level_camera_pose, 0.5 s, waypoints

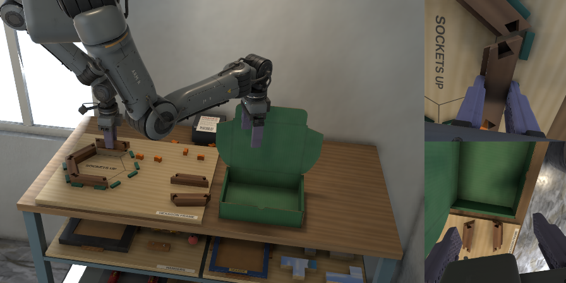R 138 736 1235, 0 100 0, 21 0 -98, 94. L -334 935 1486, 0 100 0, 15 0 99, 28. Base. Camera 1007, 2 53 85, 100 -3 0
R535684559500600500521500402094 L416734622500600500515500599028 B500500500

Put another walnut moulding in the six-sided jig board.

L415741625500600500515500599000
